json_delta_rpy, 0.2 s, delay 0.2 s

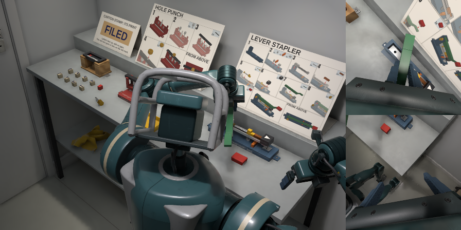R 319 -221 186, 26 33 -91, 80 -59 1, 105. L 541 176 149, 42 13 -90, 54 -83 14, 24. Base. Camera -511 -455 966, 61 54 -58, 66 -75 1

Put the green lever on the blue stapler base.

{"left": {"position": {"x": 4.6, "y": -3.0, "z": -0.5}, "rotation": {"roll": -0.4, "pitch": -0.2, "yaw": 7.6}, "grip": 0.00}}
